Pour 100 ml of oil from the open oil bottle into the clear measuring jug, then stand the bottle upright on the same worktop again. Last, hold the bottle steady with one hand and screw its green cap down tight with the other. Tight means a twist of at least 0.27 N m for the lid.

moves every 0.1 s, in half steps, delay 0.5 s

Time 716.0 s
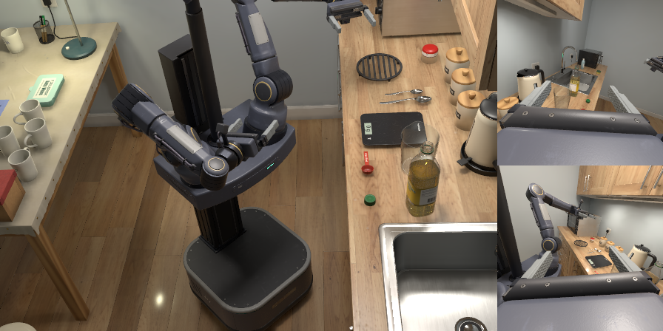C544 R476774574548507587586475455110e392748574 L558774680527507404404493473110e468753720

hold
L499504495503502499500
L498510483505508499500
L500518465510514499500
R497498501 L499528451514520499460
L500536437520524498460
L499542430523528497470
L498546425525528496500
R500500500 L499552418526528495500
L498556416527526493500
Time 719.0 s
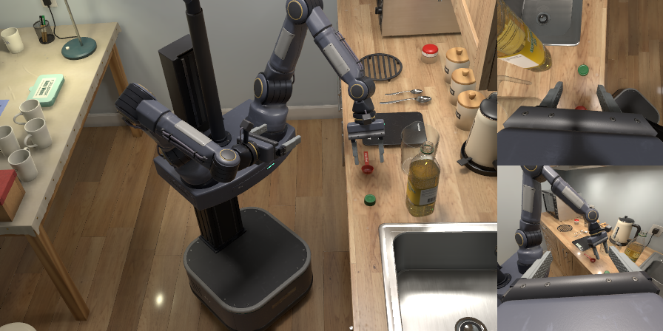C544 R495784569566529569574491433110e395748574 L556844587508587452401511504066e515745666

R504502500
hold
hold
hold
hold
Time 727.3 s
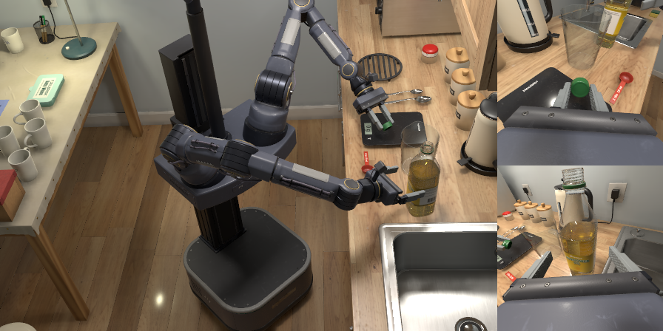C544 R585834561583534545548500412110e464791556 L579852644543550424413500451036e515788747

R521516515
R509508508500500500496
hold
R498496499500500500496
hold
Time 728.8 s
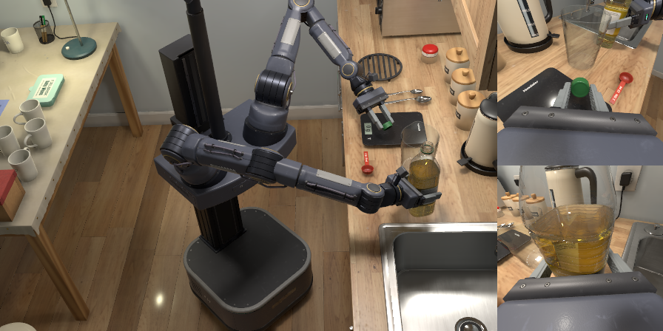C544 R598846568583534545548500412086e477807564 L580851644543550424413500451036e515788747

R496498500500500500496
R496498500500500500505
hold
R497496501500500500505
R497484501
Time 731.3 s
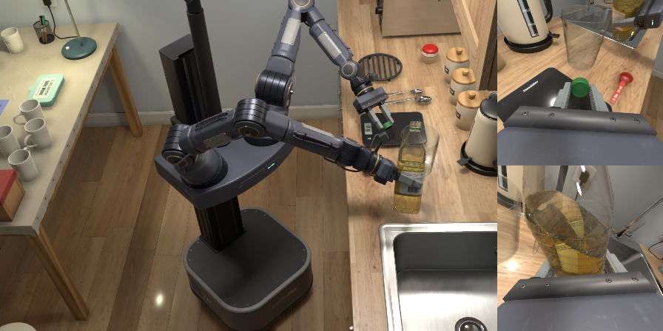C544 R588839564587540470498442418078e471773584 L580851644543550424413500451036e515788747

R479490497469522501500
R480488498468520502500
R485484498469516505500
R489480496472510509500
R492480498472504512500
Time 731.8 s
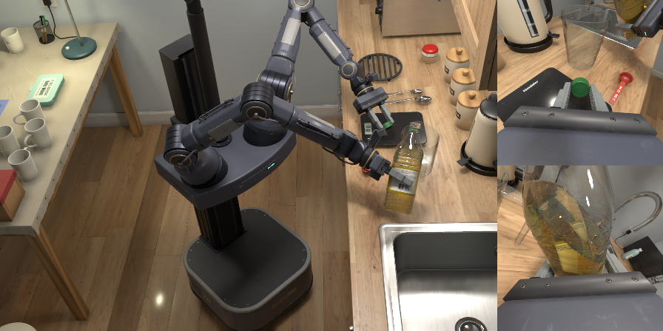C544 R584838563578529445483425436078e475773596 L580852644543550424413500451036e515788747

R495478497475502511500
R496480500478500510500
R496484500483500509500
R497488501488500505500
R497492501495500501500
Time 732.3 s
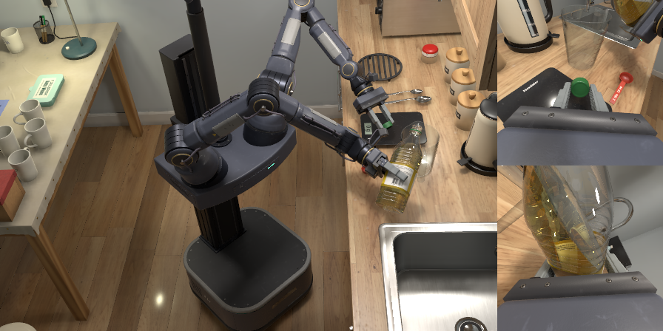C544 R580835562568515428481409464078e479778607 L580852644543550424413500451036e515788747

R497494501
hold
hold
hold
R494486499495500501500
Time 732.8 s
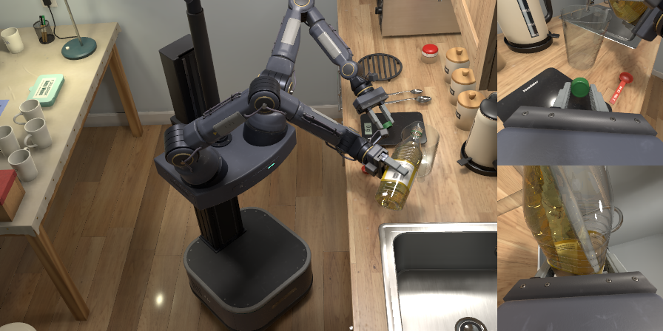C544 R580833562567509426487404476078e480778609 L580852644543550424413500451036e515788747

R493478496490500506500
R495472497487500506500
R495474497490500506500
R497476498490500506500
R496480500491500504500
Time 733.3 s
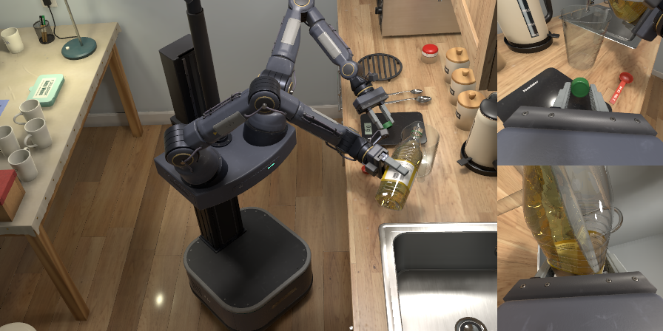C544 R580833562567509426488403478078e480778609 L580852644543550424413500451036e515788747

R496484500494500503500
R496486500495500501500
R497486501
R497488501497500501500
hold
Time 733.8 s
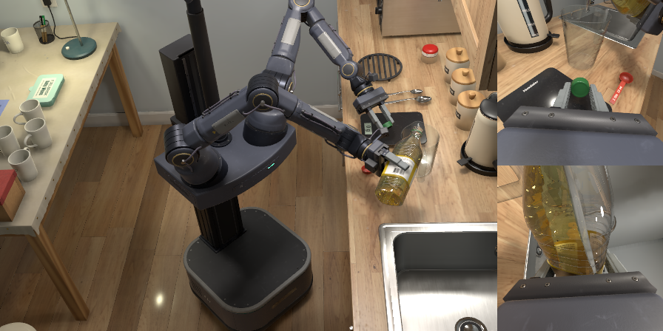C544 R580828561566505425493401487078e478776610 L580852644543550424413500451036e515788747

hold
hold
hold
hold
hold
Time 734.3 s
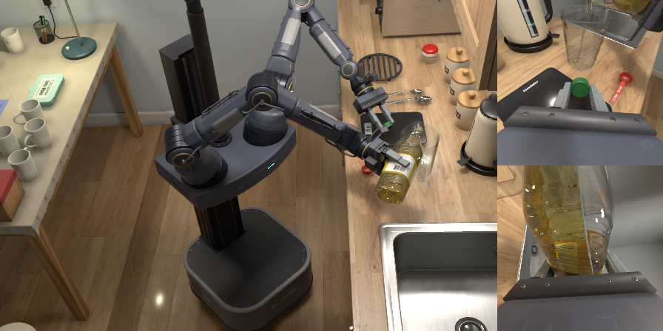C544 R580826561566504425495401490078e478776611 L580852644543550424413500451036e515788747

hold
hold
hold
hold
hold
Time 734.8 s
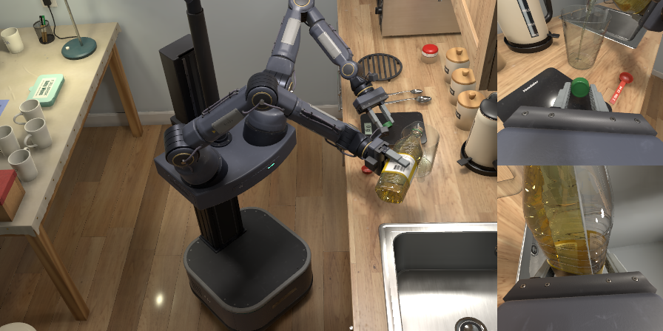C544 R580826561566504425495401490078e478776611 L580852644543550424413500451036e515788747

hold
hold
hold
hold
hold
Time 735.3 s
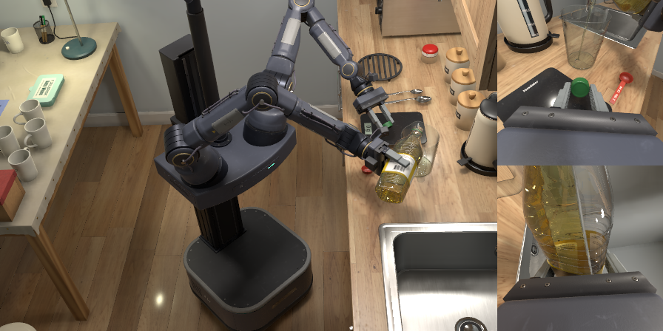C544 R580826561566504425495401490078e478776611 L580852644543550424413500451036e515788747

hold
hold
hold
hold
hold
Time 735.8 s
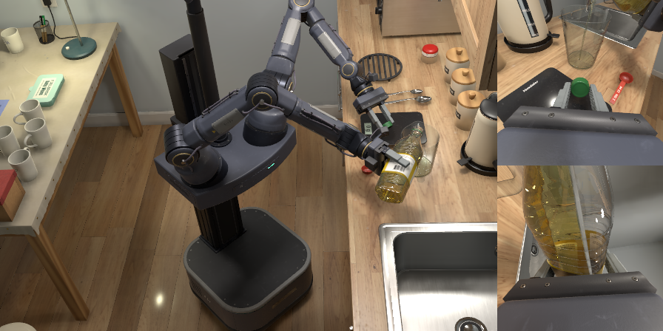C544 R580826561566504425495401490078e478776611 L580852644543550424413500451036e515788747

hold
hold
hold
hold
R497498501501500498500
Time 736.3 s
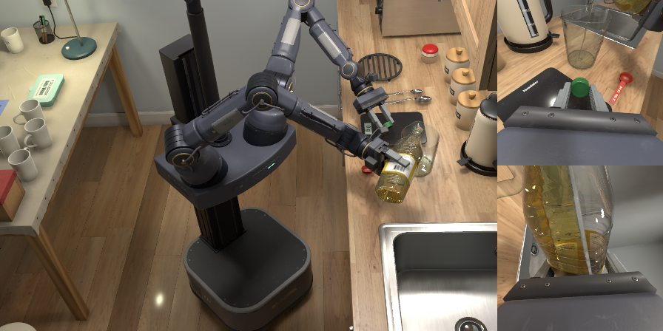C544 R580826561566504425495401490078e478776611 L580852644543550424413500451036e515788747

R496510502507500495500e504506505
R496526502517500491500
R497534505520500489500
R500530504520500489500
R498516503
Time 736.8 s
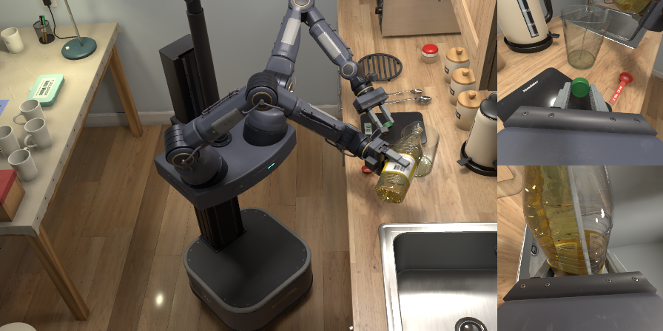C544 R580826561566504425495401490078e478776611 L580852644543550424413500451036e515788747

R497502501
hold
hold
hold
hold
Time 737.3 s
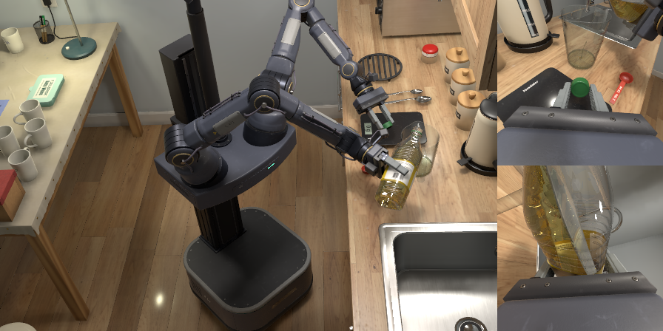C544 R580833562567510426487404475078e479778610 L580852644543550424413500451036e515788747

hold
R496496500504500498500
R497498501509500493500
R498502503515500490500
R500506504521500487500
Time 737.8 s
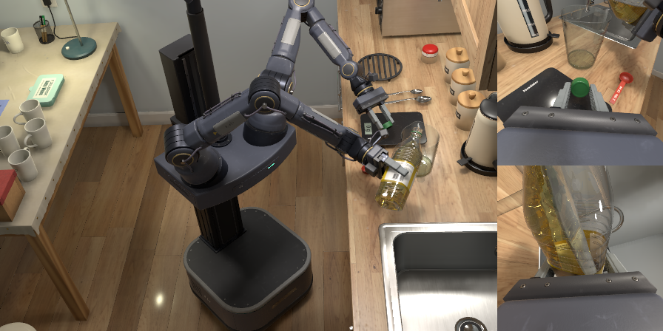C544 R580834562567510426487404475078e480778610 L580852644543550424413500451036e515788747

R499506506527500486500
R497508505529500482500
R496506507529500482500
R497502510531500483500 L497496498
R495498513532500481500 L495486493504502500500
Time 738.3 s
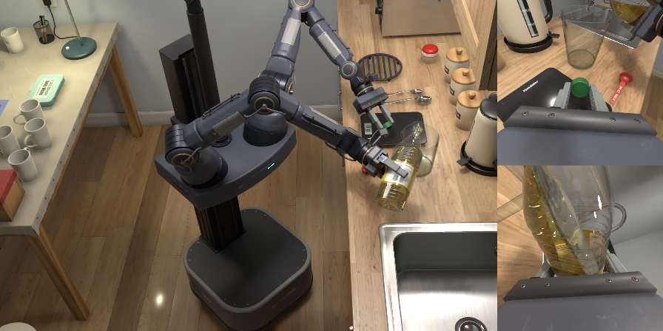C544 R580835562567513427482407467078e479778608 L580852644543550424413500451036e515788747

R492498514532500481500 L494470483508502502500
R490496513532500481500 L492448470511502504500
R492496514532500481500 L490428457515502506500
R492496514532500481500e488486488 L485416450518504508500
R492496514531500483500 L485414447520506509500
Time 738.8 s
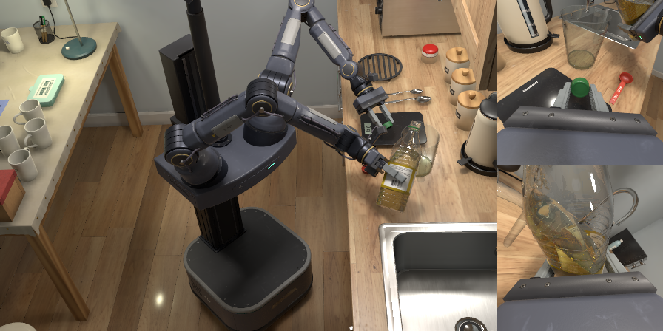C544 R580837564570522432469424443078e478776604 L579851644542550424413500451036e515788746

R491494516532502481500 L486408445520506509500
R491494516532502481500 L486408445521504508500e478440427
R491496516531500483500 L485410447521504508500
R493494517532500481500 L484406444520504509500
R492494514532500481500 L484406444520506509500
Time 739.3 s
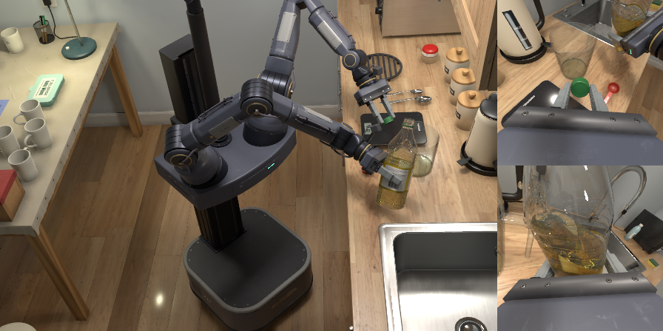C544 R579838568575530440457453423078e474771598 L577833632536564432411501454036e512761727

R492496514529500482500 L485408443520506509500
R492508509522500485500 L484420437522506510500
R495524509517500491500 L483430425526506511500
R495532504509500496500 L484452412532506512500
R496528502 L484474405533506515500
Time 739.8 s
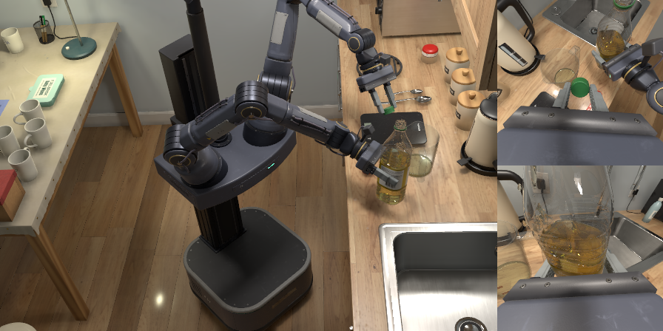C544 R578837572579534449451485414078e470769592 L575809618528579445409502458036e508749709

R496520500 L485494408530506513500
R496514502 L489502420526506511500
L490504438520506509500
L492504458514504508500
R497496501 L494500483
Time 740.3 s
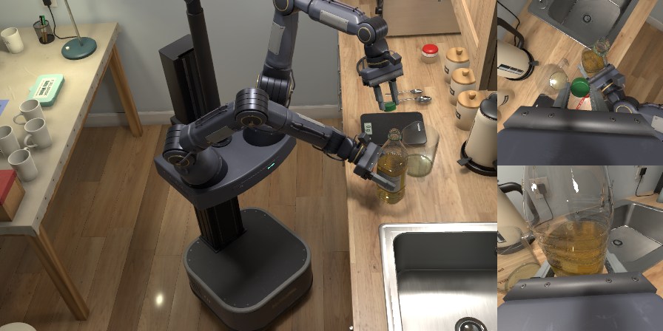C544 R577844573582534454451500413078e471772588 L571794597515593465407502463036e505741671

L496498495
hold
hold
L500502493501500498500
L502506485
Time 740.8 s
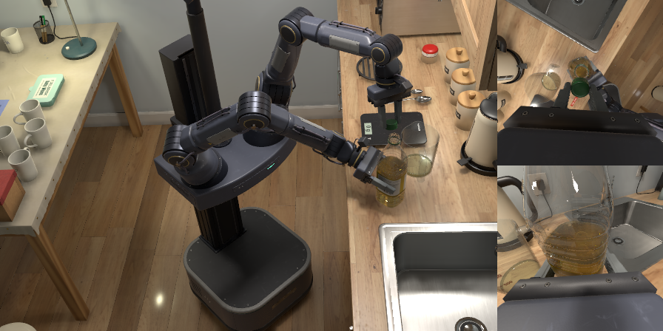C544 R577846574582534454451500413078e472773588 L570796583507598481406500467036e508747647

L503512479
L505514480502500501500
L504510486506500501500
L500508488510500503500
L500506493518498506500
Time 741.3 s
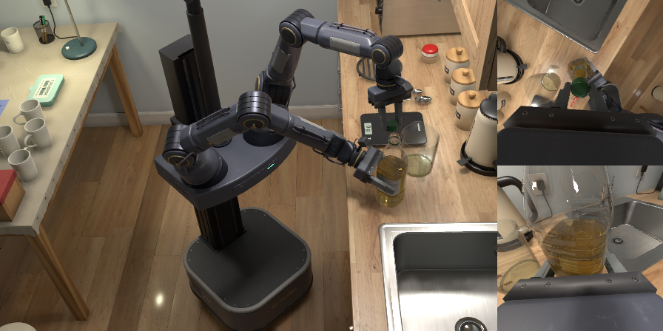C544 R577846574582534454451500413078e472773587 L570796582507598481406500467036e509747647

L498506496524500507500
L496510500522500506500
L496510502516500505500
L496508502
L496506502
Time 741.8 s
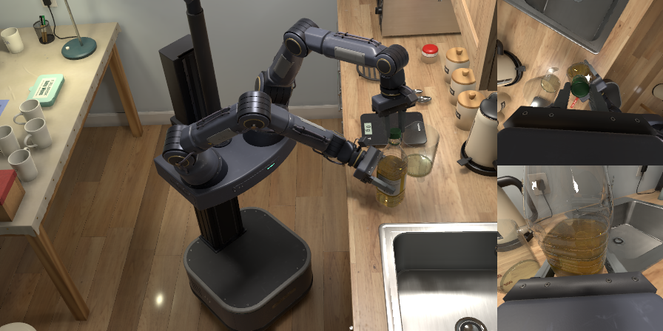C544 R577846574582534454451500413078e472773587 L572799577504599488406500467036e512753637

hold
L497502501
L497502501500500500500
R496496500
L497502501500504500500
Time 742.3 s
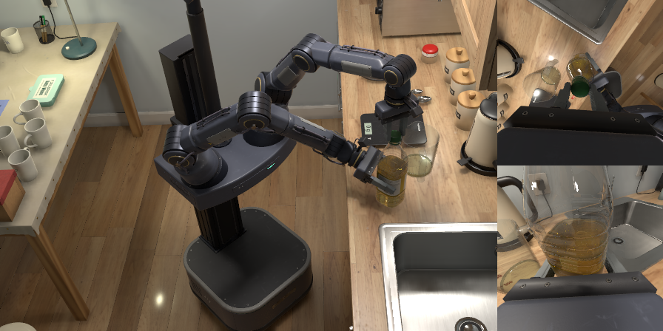C544 R577846574582534454451500413078e472773587 L572802577500600500406500467036e516759631

L497502501500520500500
L497500501500542500500
L497500501500570500500
L497500501500592500500
L499500502500606500500
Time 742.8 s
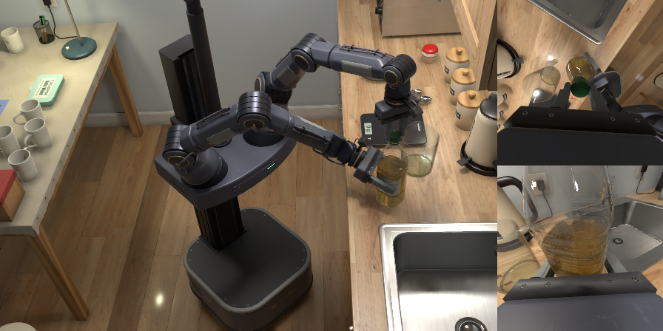C544 R577846574582534454451500413078e472773588 L572802577500600500405500468036e516759631

L499500502500610500500
L497500501500612500500
L497500501500610500500
L497500501500612500500
L497500501500610500500
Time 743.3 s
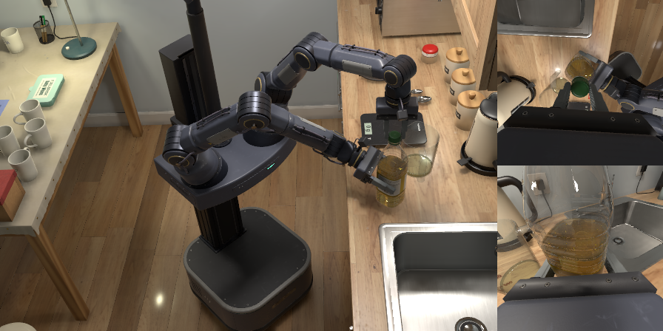C544 R577846574582534454451500413078e472773588 L572802577500600500405500531036e518759632

L497500501501608498500
L497500501501608498500
L497500501503610499500
L497500501503610499500
L497502501501610498500
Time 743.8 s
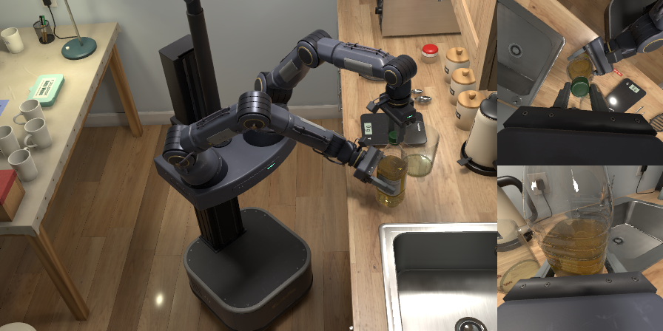C544 R577846574582534454451500413078e472773588 L572802577500600500467500594036e520758635

L496502502501610498500e505502499
L497502501501608498500
L496502500503610499500
L496502500501610498500
L497502501501612498500
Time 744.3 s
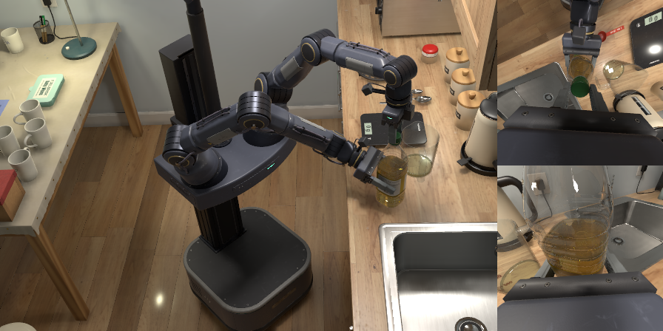C544 R577846574582534454451500413078e472773587 L572802577500600500568500573036e524759637

L496502502501608498500
L497502501501610498500
L496502502501606498500
L497502501501598498500
L497502501501584498500
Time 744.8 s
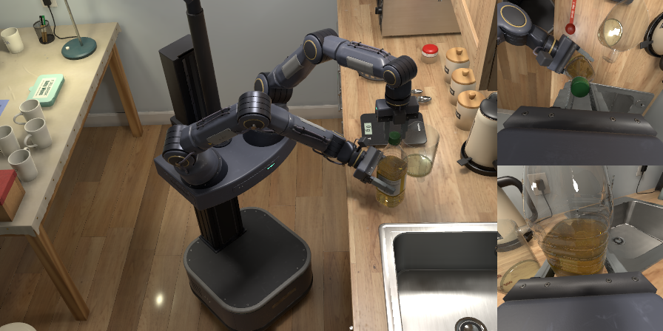C544 R577846574582534454451500413078e472773587 L572802577500600500599500483036e526759639

L497502501501568498500
L496500500499548497500
L496500500499534497500
L496500500500520500500
hold
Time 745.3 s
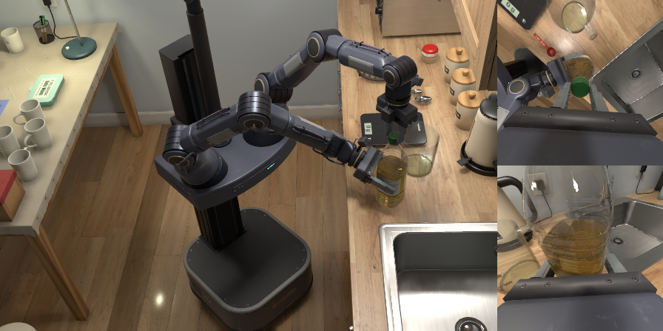C544 R577846574581534453450500413078e472773588 L572802577500600500548500412036e528760640

hold
hold
L495500501500504500526
hold
hold
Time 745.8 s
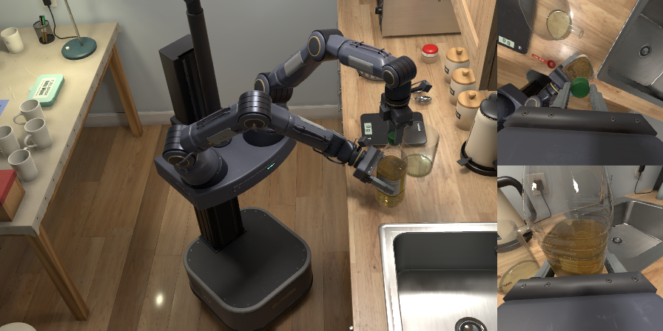C544 R577846573581534452449500414078e473773588 L572802577500600500525500403036e529760641

hold
L497498501500502500500
hold
R497498501500500500532
hold
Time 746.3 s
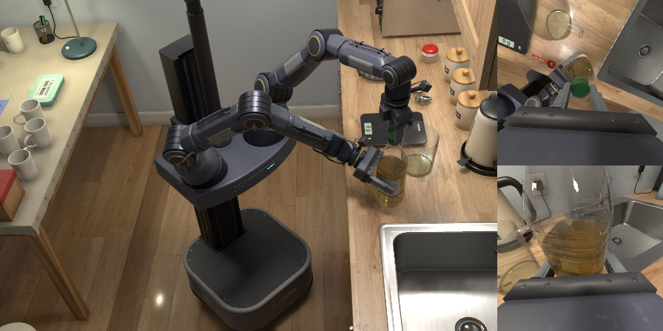C544 R577846574581534453450500413078e473773588 L571802577500600500525500403043e529760641

hold
hold
hold
hold
hold
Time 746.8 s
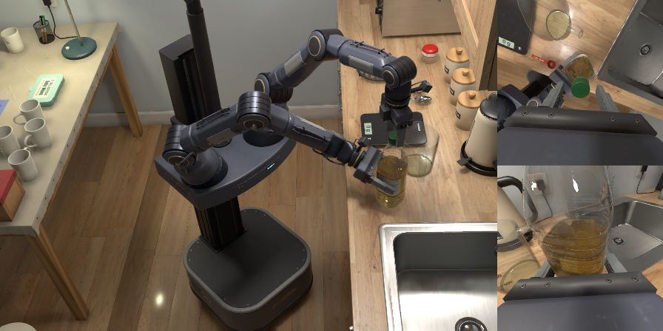C544 R577846574582534454451500413078e472773587 L572802577500600500524500403062e529760641

hold
L496492500498500499500
L496478500498500496500
R491498504 L496466507492500493500
R477494512 L492460521486500487500
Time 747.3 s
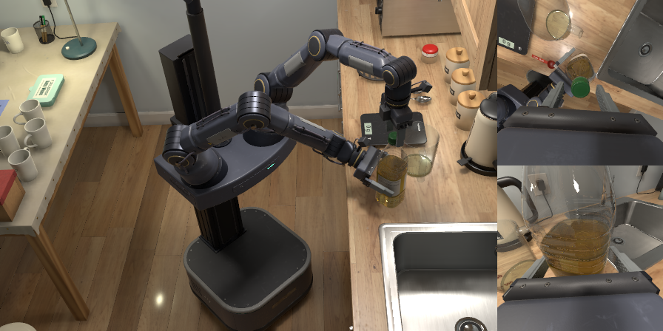C544 R577846574582534454451500413110e472773587 L572802577500600500524500403062e529760641

R458490524e485476510 L489464542480500483500
R438486535 L483472560477500480500
R421484540501502503500 L482482571475500479500
R411482538505502507500 L480486570475500479500
R406482533509500512500 L482486566475500479500
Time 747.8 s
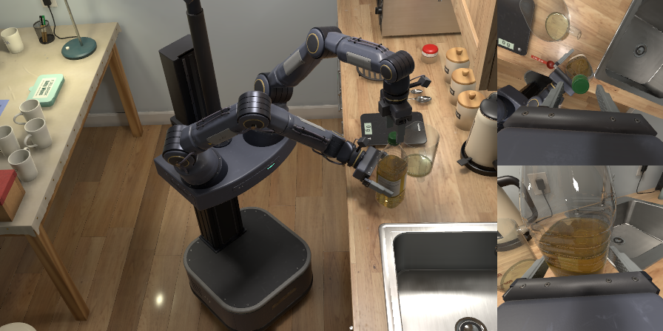C544 R576846574582534454451500413110e471772587 L571797578505600495524494403062e526756646

R411484525510500518500 L482488559478500482500
R424486518510500518500 L485490549483500485500
R446488513508500514500 L490492536489500491500
R468494507 L493494519494500494500
hold
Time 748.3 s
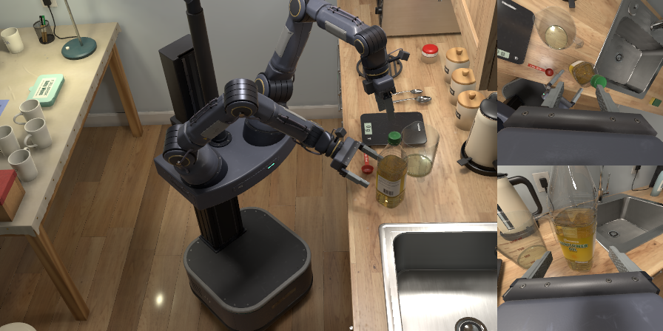C544 R558843583581538454451500413110e464763590 L568792594522594475521471407062e517745673

hold
R497498501
hold
hold
hold
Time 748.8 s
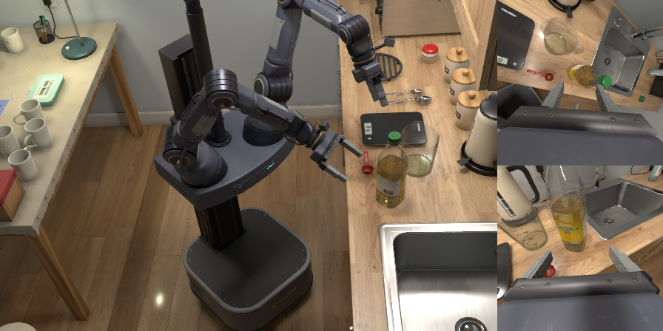C544 R544840587576549457451500413110e451754589 L566791603531588464517458411062e508743692

L496498502
hold
hold
L497498501
hold
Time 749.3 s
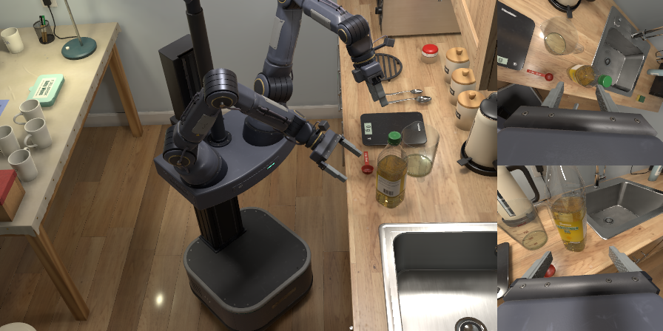C544 R544840587576549457451500413110e451753589 L566791603531588465517458411062e508743692

hold
hold
hold
hold
hold
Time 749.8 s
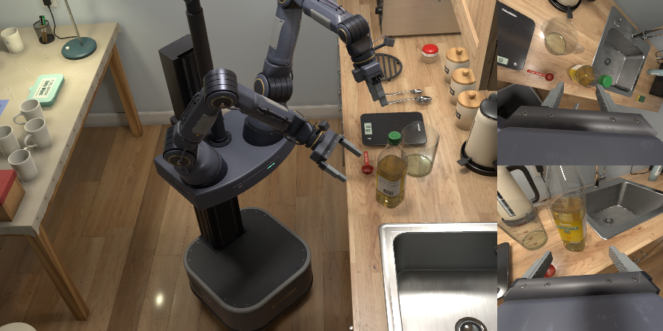C544 R544840587576549457451500413110e451753589 L566791603531588465517458411062e508743692

hold
hold
hold
hold
hold
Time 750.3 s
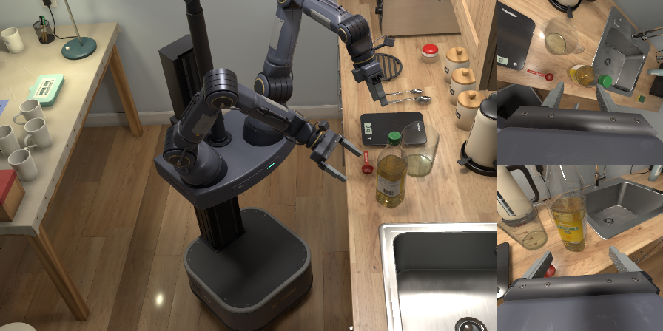C544 R544840587576549457451500413110e451753589 L566791603531588465517458411062e508743692

hold
hold
hold
hold
hold
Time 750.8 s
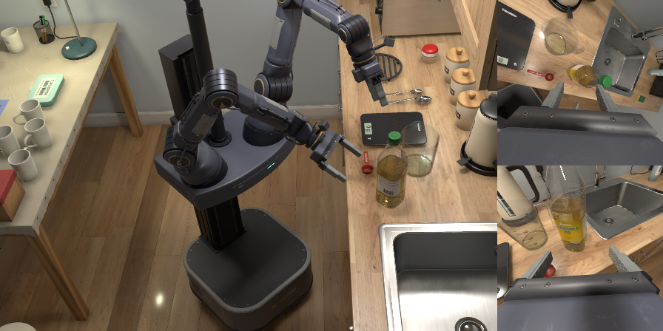C544 R544840587576549457451500413110e451753589 L566791603531588465517458411062e508743692

hold
hold
hold
hold
hold
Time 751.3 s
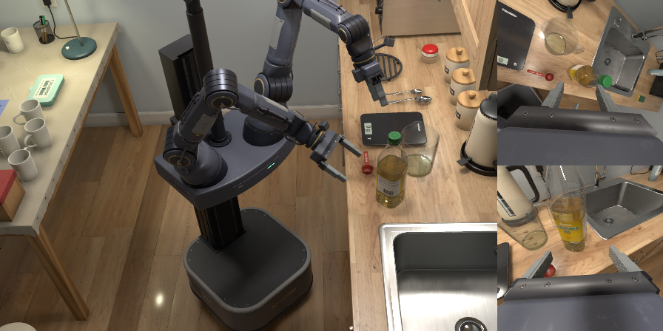C544 R544840587576549457451500413110e451753589 L566791603531588465517458411062e508743692

done
